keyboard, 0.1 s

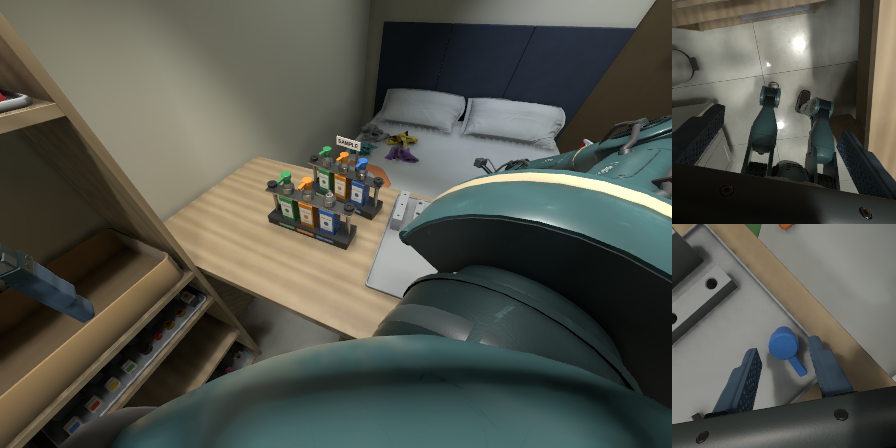R 419 496 589, -28 86 43, 80 -4 60, 46. L -295 214 55, 0 100 0, 71 0 71, 110. Base. Head -45 45. Camera 544, 0 71 71, 100 0 0

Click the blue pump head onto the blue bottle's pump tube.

R> a1 f5 w3
